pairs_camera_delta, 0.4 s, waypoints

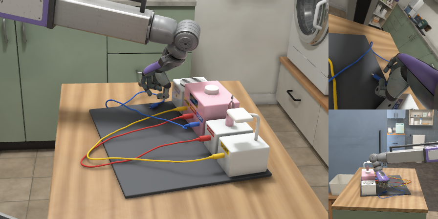R -27 -33 1505, 3 92 38, -77 -22 60, 6, tips 17 30 104, 18 66 105, 6 36 87, -9 31 78, -19 32 70. Base. Camera 675, 4 -90 -44

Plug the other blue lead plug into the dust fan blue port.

position x=+0 y=+3 z=+2 rotation rx=+0.6 ry=-0.3 rz=-0.1 grip=-1 thumb thumb_x=+0 thumb_y=+0 thumb_z=+0 index index_x=+0 index_y=+0 index_z=+0 middle middle_x=+0 middle_y=+0 middle_z=+0 ring ring_x=+0 ring_y=+0 ring_z=-1 little little_x=+0 little_y=+0 little_z=+0 | base forward=+0 left=+0 turn_left=+0.0
